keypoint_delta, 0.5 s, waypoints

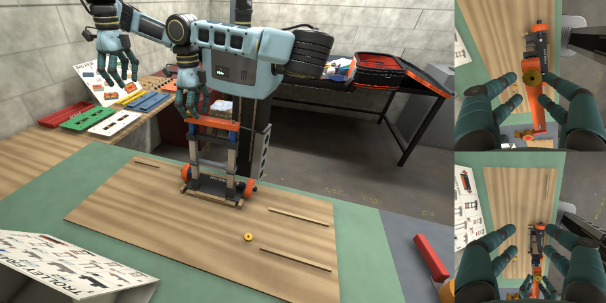R -309 213 656, 1 100 1, 29 -1 96, 40, tips 18 -28 131, 19 28 131, -19 28 131, -19 -28 131. L -91 291 609, 7 100 -3, 46 0 89, 37, tips 19 26 132, 19 -27 131, -19 -20 130, -19 20 130. Base. Camera 652, 1 58 81, 100 -3 0

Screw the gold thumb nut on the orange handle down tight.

R500500500501500505499500496t500500500i500500500m500500500r500500500 L499499507435501510559501535t500500499i500501499m500495501r500505501 B500500500
